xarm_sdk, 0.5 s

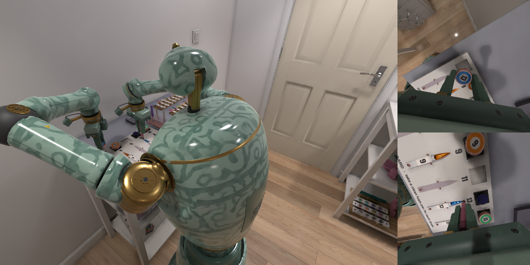R 476 -64 71, -1 0 -100, 100 -1 -1, 11. L 527 115 80, 0 0 -100, 74 -68 0, 36. Base. Camera -169 420 625, 44 -68 -59, -82 -57 3
right.set_servo_cartesian([475.8, -64.1, 71.3, -179.2, -0.1, 89.5])
right.set_gripper_position(86)
left.set_servo_cartesian([526.6, 114.6, 80.4, -179.8, 0.0, 47.4])
left.set_gripper_position(278)
base.move(0.0, 0.0, 0.0)

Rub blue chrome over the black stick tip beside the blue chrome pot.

right.set_servo_cartesian([467.2, -66.4, 71.1, -179.6, -0.1, 89.4])
right.set_gripper_position(0)
left.set_servo_cartesian([526.3, 114.5, 80.8, -179.8, 0.0, 47.4])
left.set_gripper_position(172)
base.move(0.0, 0.1, 0.0)
